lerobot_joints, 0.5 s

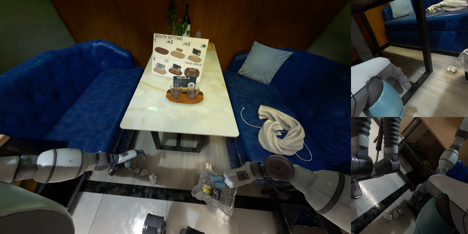R joints 67 71 -74 125 99 -45 -90, 403 -181 642, 15 21 -97, -47 88 12, 94, tips 21 0 153, 30 115 154, 6 115 154. L joints 39 70 -69 98 -136 -6 -153, 409 347 423, -5 -32 -95, -91 41 -9, 86, tips 21 -5 153, 30 -111 155, 5 -111 154. Torso joints 362. Base. Camera 230 19 1304, 59 16 -79, 26 -97 0
{"right_j1.pos": 66.8, "right_j2.pos": 70.8, "right_j3.pos": -74.1, "right_j4.pos": 124.9, "right_j5.pos": 99.1, "right_j6.pos": -45.1, "right_j7.pos": -89.6, "right_grip.pos": 79, "right_thumb_x.pos": 21.4, "right_thumb_y.pos": 0.4, "right_thumb_z.pos": 153.2, "right_index_x.pos": 30.0, "right_index_y.pos": 115.2, "right_index_z.pos": 154.3, "right_middle_x.pos": 5.8, "right_middle_y.pos": 114.7, "right_middle_z.pos": 154.1, "left_j1.pos": 39.3, "left_j2.pos": 70.0, "left_j3.pos": -69.2, "left_j4.pos": 98.1, "left_j5.pos": -136.1, "left_j6.pos": -6.1, "left_j7.pos": -153.3, "left_grip.pos": 72, "left_thumb_x.pos": 21.5, "left_thumb_y.pos": -4.5, "left_thumb_z.pos": 153.4, "left_index_x.pos": 29.9, "left_index_y.pos": -111.3, "left_index_z.pos": 154.8, "left_middle_x.pos": 5.5, "left_middle_y.pos": -110.8, "left_middle_z.pos": 154.2, "t1.pos": 362.2, "forward.pos": 0.0, "left.pos": 0.0, "turn_left.pos": 0.0}

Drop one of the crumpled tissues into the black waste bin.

{"right_j1.pos": 62.5, "right_j2.pos": 70.2, "right_j3.pos": -67.7, "right_j4.pos": 125.0, "right_j5.pos": 97.2, "right_j6.pos": -46.4, "right_j7.pos": -89.5, "right_grip.pos": 79, "right_thumb_x.pos": 21.4, "right_thumb_y.pos": 0.5, "right_thumb_z.pos": 153.2, "right_index_x.pos": 29.9, "right_index_y.pos": 114.7, "right_index_z.pos": 154.2, "right_middle_x.pos": 5.8, "right_middle_y.pos": 114.3, "right_middle_z.pos": 154.1, "left_j1.pos": 39.4, "left_j2.pos": 69.4, "left_j3.pos": -67.3, "left_j4.pos": 97.4, "left_j5.pos": -137.8, "left_j6.pos": -6.6, "left_j7.pos": -152.6, "left_grip.pos": 72, "left_thumb_x.pos": 21.4, "left_thumb_y.pos": -4.9, "left_thumb_z.pos": 153.4, "left_index_x.pos": 29.8, "left_index_y.pos": -111.5, "left_index_z.pos": 154.8, "left_middle_x.pos": 5.5, "left_middle_y.pos": -111.0, "left_middle_z.pos": 154.2, "t1.pos": 311.6, "forward.pos": 0.1, "left.pos": 0.1, "turn_left.pos": 0.0}
